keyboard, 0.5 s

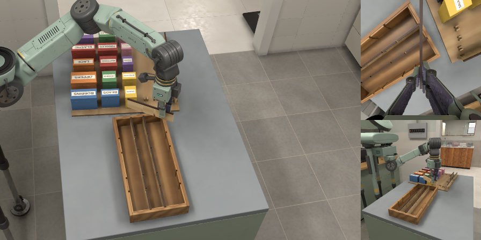R 36 1131 986, 0 100 0, 35 0 94, 4. Base. Camera 2136, 6 76 64, 100 -8 0

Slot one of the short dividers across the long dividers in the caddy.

> a4 f31 s77 q29 x4
